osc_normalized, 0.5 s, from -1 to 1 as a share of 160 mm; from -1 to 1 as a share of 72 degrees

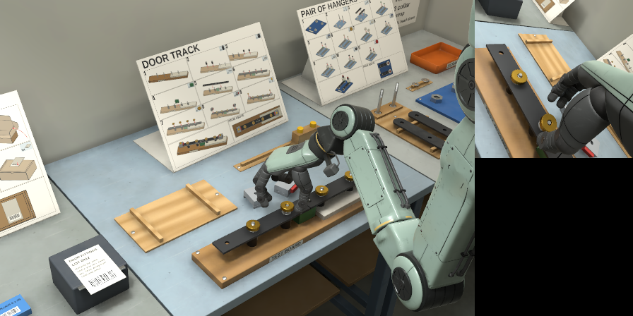R 520 29 937, 0 0 -100, 77 64 0, 57, tips 19 16 148, 31 92 150, 8 93 150, -13 48 79. Base. Camera -367 664 1812, 71 -41 -57, -48 -88 4

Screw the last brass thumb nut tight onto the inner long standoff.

[0.011, 0.026, 0.000, 0.000, 0.000, 0.000, 0.08, 0.000, 0.006, 0.000, 0.000, 0.000, 0.000, 0.000, 0.000, 0.000, 0.000, 0.000, 0.000, 0.000, 0.000, 0.000]
